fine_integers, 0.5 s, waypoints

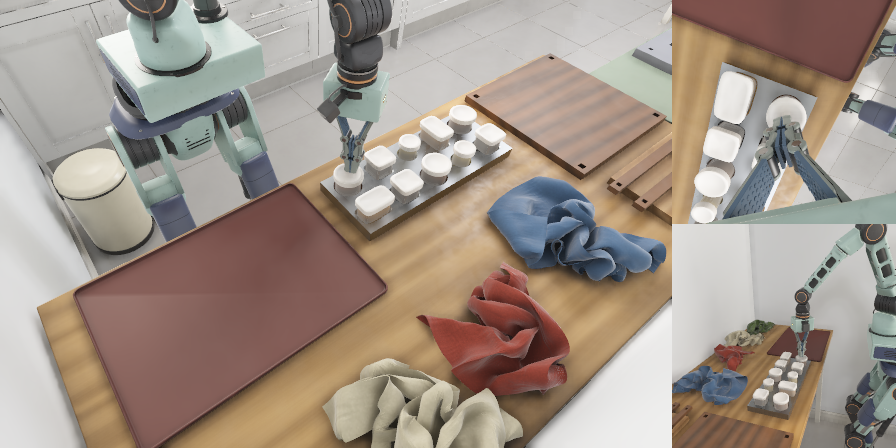R 413 155 87, 1 0 -100, -83 -56 -1, 0. Base. Camera 867 -256 669, -48 40 -78, 62 79 2
41272,15470,8722,-27671,14771,-198,0,0,0,0

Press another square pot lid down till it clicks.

41408,22954,8032,-29489,10918,-221,118,-12,-7,1
